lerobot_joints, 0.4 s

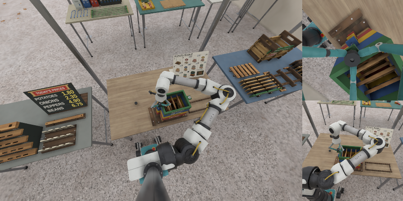R joints 119 56 -103 118 -74 91 -53, 409 -179 254, 0 0 -100, 41 -91 0, 26, tips 0 -20 166, 16 10 166, -16 11 167. Torso joints 309. Base. Camera 97 -26 1053, 42 -11 -90, -26 -97 0
{"j1.pos": 119.0, "j2.pos": 55.5, "j3.pos": -102.6, "j4.pos": 118.1, "j5.pos": -74.1, "j6.pos": 91.0, "j7.pos": -53.1, "grip.pos": 15, "thumb_x.pos": 0.0, "thumb_y.pos": -19.5, "thumb_z.pos": 166.0, "index_x.pos": 16.3, "index_y.pos": 10.1, "index_z.pos": 166.3, "middle_x.pos": -16.3, "middle_y.pos": 11.3, "middle_z.pos": 166.7, "t1.pos": 308.9, "forward.pos": 0.0, "left.pos": 0.0, "turn_left.pos": 0.0}

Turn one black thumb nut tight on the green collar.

{"j1.pos": 123.6, "j2.pos": 54.8, "j3.pos": -107.8, "j4.pos": 118.3, "j5.pos": -72.5, "j6.pos": 88.4, "j7.pos": 7.9, "grip.pos": 7, "thumb_x.pos": 0.0, "thumb_y.pos": -9.1, "thumb_z.pos": 160.4, "index_x.pos": 3.9, "index_y.pos": 2.9, "index_z.pos": 159.1, "middle_x.pos": -4.1, "middle_y.pos": 0.3, "middle_z.pos": 158.7, "t1.pos": 308.8, "forward.pos": 0.0, "left.pos": 0.2, "turn_left.pos": 0.0}
